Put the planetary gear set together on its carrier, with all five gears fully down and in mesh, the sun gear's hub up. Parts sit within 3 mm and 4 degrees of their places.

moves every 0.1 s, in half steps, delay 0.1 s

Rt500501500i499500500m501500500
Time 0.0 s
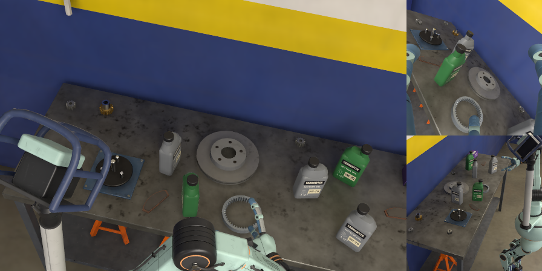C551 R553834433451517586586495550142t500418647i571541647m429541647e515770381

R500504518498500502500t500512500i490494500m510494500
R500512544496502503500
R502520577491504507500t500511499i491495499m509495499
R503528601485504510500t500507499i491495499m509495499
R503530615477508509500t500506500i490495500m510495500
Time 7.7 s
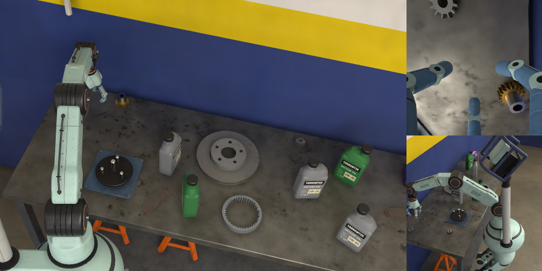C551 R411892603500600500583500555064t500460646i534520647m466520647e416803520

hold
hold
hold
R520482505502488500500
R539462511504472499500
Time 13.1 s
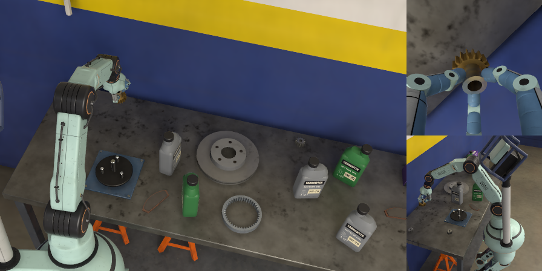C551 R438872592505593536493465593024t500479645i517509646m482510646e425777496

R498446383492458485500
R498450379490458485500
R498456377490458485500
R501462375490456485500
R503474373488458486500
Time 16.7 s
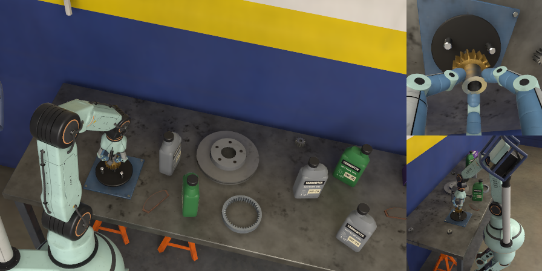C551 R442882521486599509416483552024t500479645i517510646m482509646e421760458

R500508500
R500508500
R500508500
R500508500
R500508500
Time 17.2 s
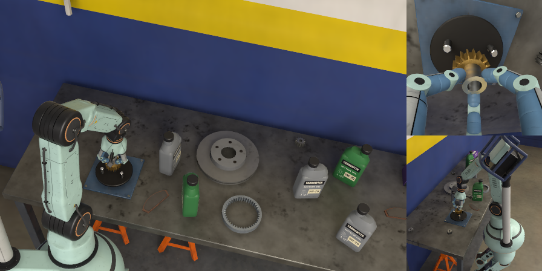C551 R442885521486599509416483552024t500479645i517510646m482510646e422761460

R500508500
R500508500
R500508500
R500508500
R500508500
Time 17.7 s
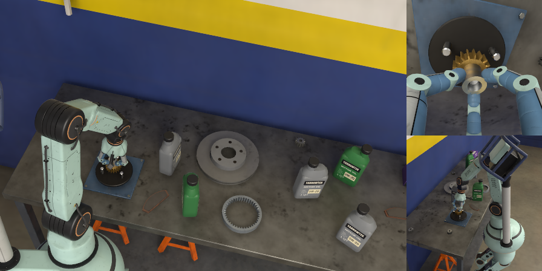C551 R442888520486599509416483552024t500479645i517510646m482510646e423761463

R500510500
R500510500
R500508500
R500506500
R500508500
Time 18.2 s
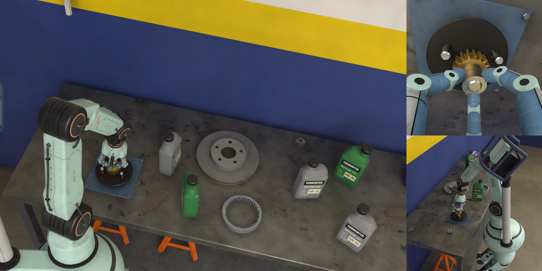C551 R442891520486599509416483552024t500479645i517510646m482510646e424762465

R500508500
R500508500
R500504500
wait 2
R500502500t500509496i487495494m515493493
R500500500t500500501i499500500m501500500
Rt500498500i502501500m498501500
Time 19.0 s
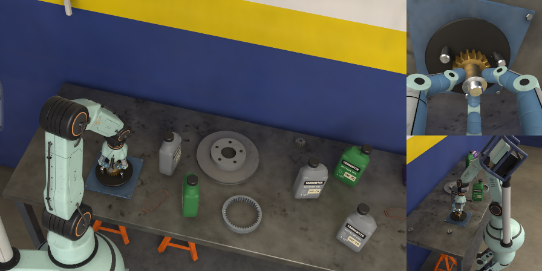C551 R442893520486599509416483552025t500479645i517510646m482510646e425762467

R500496500t500496500i503502500m497502500
R500472500t500489500i510506500m490506500
R496442501502500498500t500477500i520512500m481511500
R475418505507504493500t500483500i517510500m484509500
R450408509512508487500t500490500i511506500m490506500
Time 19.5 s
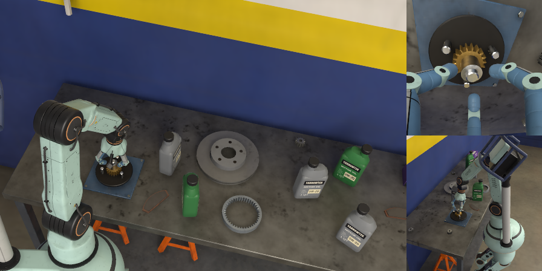C551 R441884521487599511416484552057t500462646i530518646m469518647e423761461

R415428517520510485500
R388460525524512485500
R377496526517514496500
R380526524503512508500
R386556521485510510500
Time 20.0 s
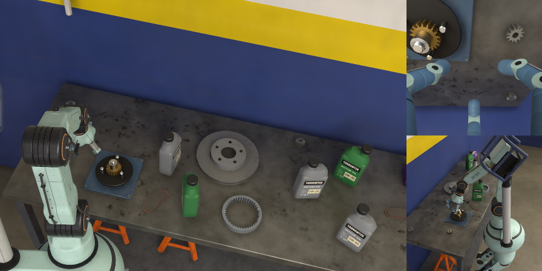C551 R415872526500596527421484559070t500457646i537521646m463521647e419758440

R395576518469510506500
R415592515464510501500
R442594510470508498500
R469580504482504500500
R490558499492502501500
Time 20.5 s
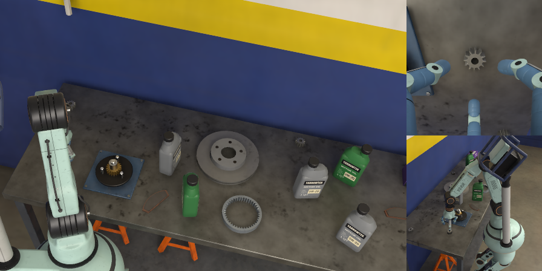C551 R392894530501600502427499568070t500457646i537521646m463521647e413764472

R500532498
hold
hold
hold
R502510500500484500500t500505500i496498500m505498500
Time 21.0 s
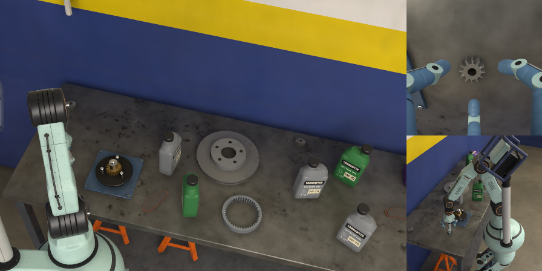C551 R392899529500600500427500568070t500457646i537521646m463521647e411767480

R504520501500468500500
R504528501500470500500t500505500i496498500m504497500
R504532501500480502500t500505500i496498500m504497500
R502530500500490502500t500505500i496498500m504497500
R500520500t500505500i496498500m505497500
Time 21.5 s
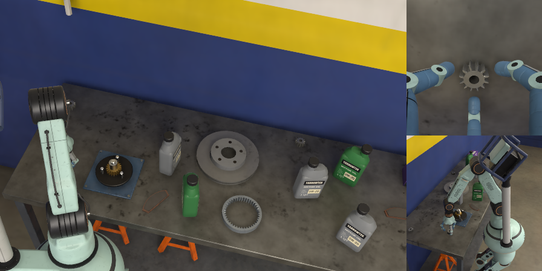C551 R393906530499600500414500552058t500464646i533519646m468518647e410770484

R500510498t500505500i496498500m505497500
Rt500505500i496498500m505497500
Rt500505500i496498500m505497500
Rt500505500i496498500m505497500
Rt500504500i496498500m505497500
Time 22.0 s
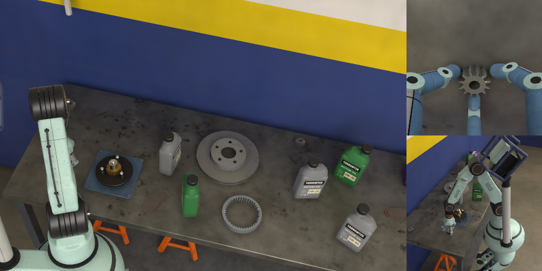C551 R393908529499600500414499551043t500471646i527516646m475514647e409771486

Rt500504500i496498500m505497500
Rt500505500i496498500m505497500
Rt500499500i496497500m501500499
Rt500501500i500499500m502499499
Rt500507497i493496497m509495496
Rt500513495i487493494m516490493
Rt500517493i481490491m521487489
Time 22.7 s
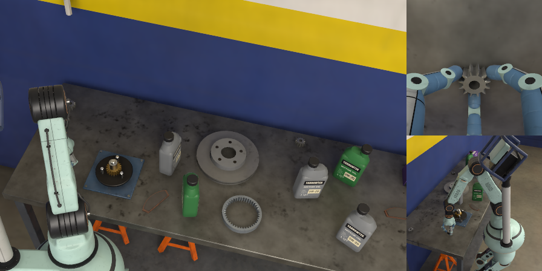C551 R393908529499600500414500551035t500474647i523513646m479512647e409771486

hold
R500500500
R500494500t500514494i483492492
R500470500502500500500m519487490
R504440499504502501500
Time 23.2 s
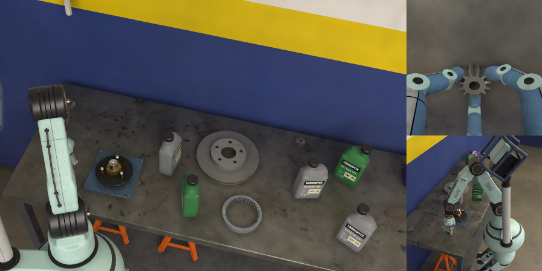C551 R393907529499600500414500551031t500477646i521512646m480512646e409771486

R523412491514504502500
R547398484526508503500
R572404475532512504500
R593424468528514502500
R607454466501514496500
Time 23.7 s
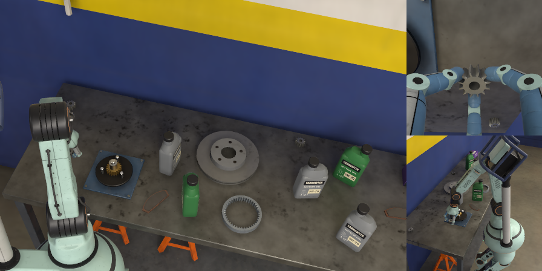C551 R402885527497598517418488555031t500477646i521512646m480511647e418760458

R609482468473512494500
R598520473464510495500
R580550474470508498500
R547558484484506498500
R517548494
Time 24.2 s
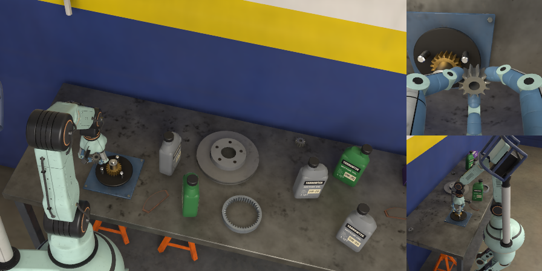C551 R429884518500600503424498564031t500477646i520512646m480511647e419760456

R502528498
R500510500498500500500
hold
Ri483493492m519486489
hold
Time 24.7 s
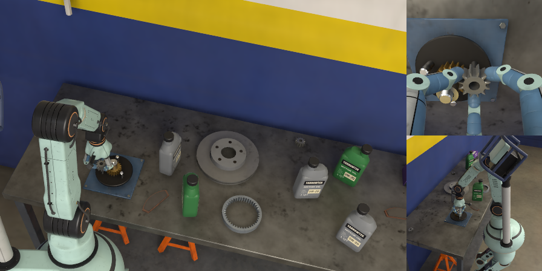C551 R431891517500600500424500565031t500477646i520512646m480511647e421761463

hold
R500500500
hold
R500500500
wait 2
R500502500502496500500
R498506500502490498500
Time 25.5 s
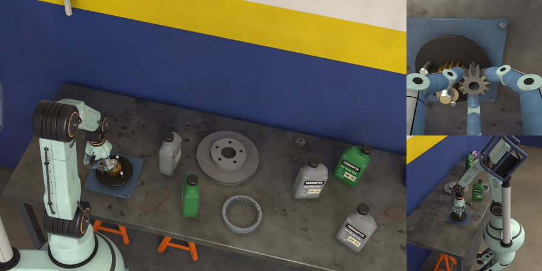C551 R431891517500600500424500565031t500477646i520512645m480511647e421761463

R498508498502488498500
R498510498
R500510500
R500510500
R500512500
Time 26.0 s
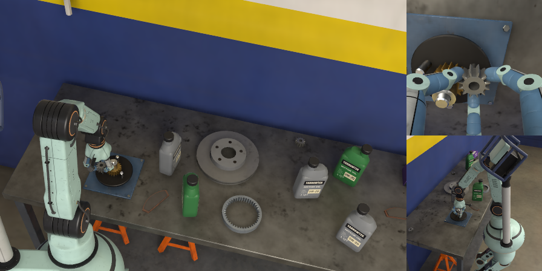C551 R431894517501600502420500560031t500477646i520512645m480511647e421761464

R500512500
R500510500
R500510500
R500510500
R500510500
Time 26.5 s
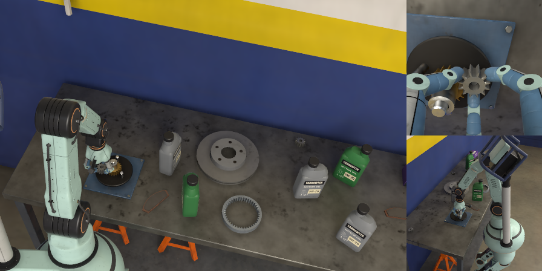C551 R431897517501600502420500560031t500477646i520512645m480511647e421762467

R500510500
R500510500
R500510500
R500510500
R500508500
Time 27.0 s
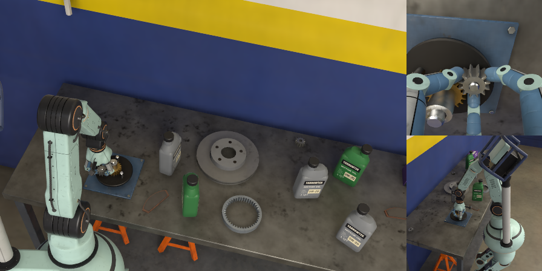C551 R431900517501600502420500560031t500477646i520512645m480511647e422763470

Rt499514494i485493493
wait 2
Rt500507497i492496497m510493495
Rt500501500i499500500m501500500
R500500500t500498500i502501500m498501500
R500496500t500496500i503502500m497502500
R500474500t500489499i509505500m490506499
R498446502502500500500t500480500i519510500m482511499
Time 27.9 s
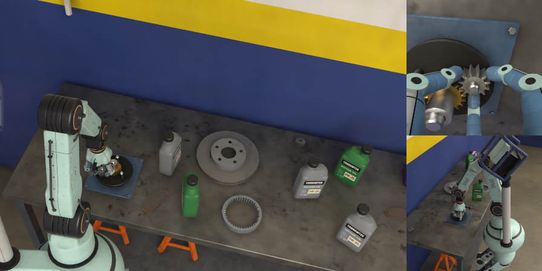C551 R431900517501600502420500560036t500474646i522513646m477512647e422763471

R493418509510502499500t500483500i514507501m485509500
R483400522518504498500t500492501m492505500
R468406546526504499500t500499500
R454422571532504502500m501500500
R447444592528504504500
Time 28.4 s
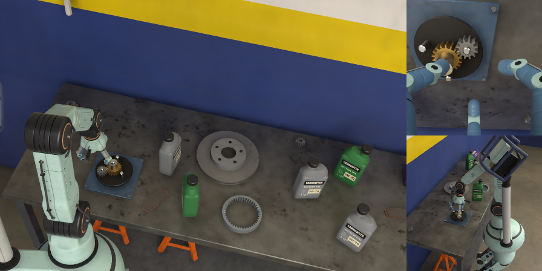C551 R427879523502599515422492562071t500456647i537521646m462522647e419759449

R444462603519504507500
R445484608509506507500
R447498610505506507500
R445510610505506509500
R447520608507506509500
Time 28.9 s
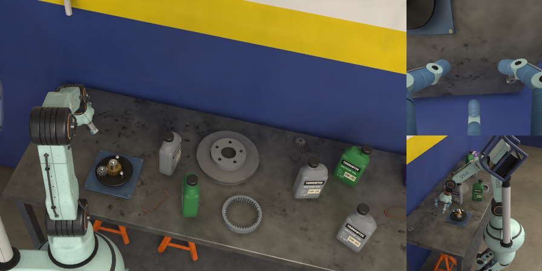C551 R412870551499595530426479563070t500457646i537521647m463522647e419761461

R447526610507506507500
R447530610503506506500
R449536610495506505500
R451540608488506502500
R454546603476506499500
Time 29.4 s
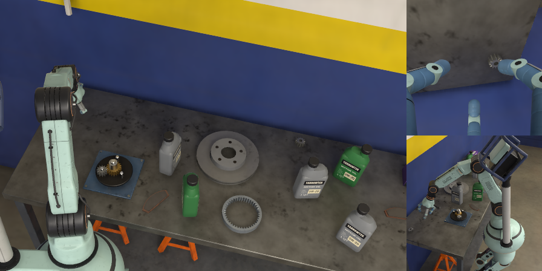C551 R397876580495595530431475568070t500457646i537521647m463522647e413771488

R457550595466504495500
R463562580466504495500
R471574563472504496500
R483572538482502498500
R492556515
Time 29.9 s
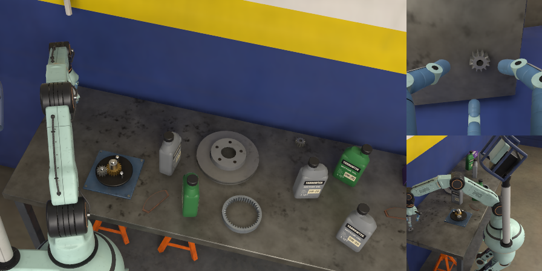C551 R386891603500600503434498575070t500457646i537521647m463522647e405804520

R498534502
hold
hold
R500510502500506500500t500502500i498499500m502499500
R498520502500510500500t500505500i496498500m504497500
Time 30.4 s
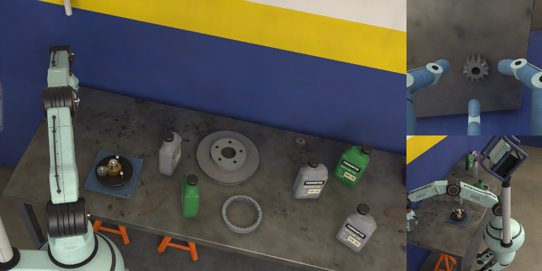C551 R385899605500600500434500575070t500457646i537521647m463522647e404811523

R496530501500510500500
R498534500500506500500t500505500i496498500m504497500
R500530500t500505500i496498500m505498500
R500520500t500505500i496498500m505498500
R500510500t500505500i496498500m505498500
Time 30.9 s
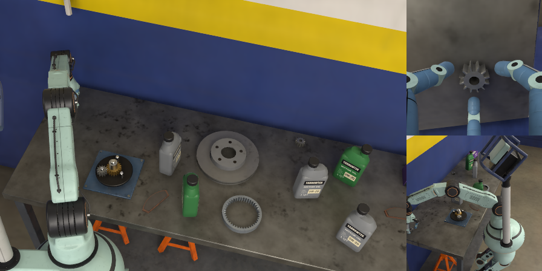C551 R385907605500600500439500579059t500463646i533519647m467518647e403815525

R500504500t500505500i496497500m504497500
Rt500505500i496497500m504497500
Rt500505500i496497500m504497500
Rt500504500i496498500m505498500
Rt500504500i496498500m505498500
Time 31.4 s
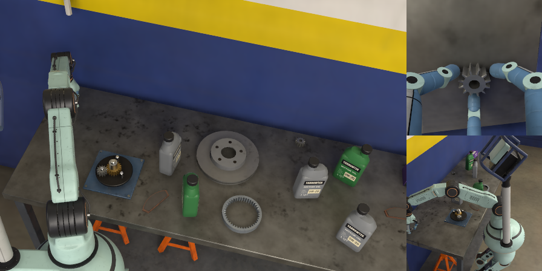C551 R385908605500600500439500579044t500471646i527515647m474515647e403815525

Rt500505500i496498500m505498500
Rt500499500i496498500m504497500
Rt500498500i495498500m504497500
Rt500504499i496498498m504497498
Rt500511497i489494495m511494495
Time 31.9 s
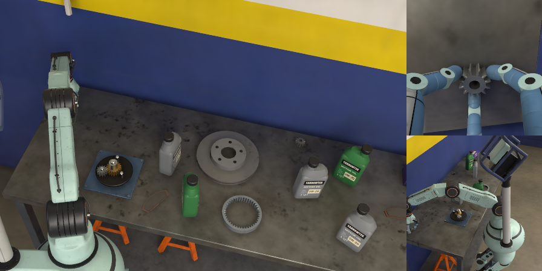C551 R385908605500600500439500579036t500473647i523513647m479512647e403815525

Rt500513496i487493494m514492493
Ri487493494m514492493
hold
R500494500
R500470498
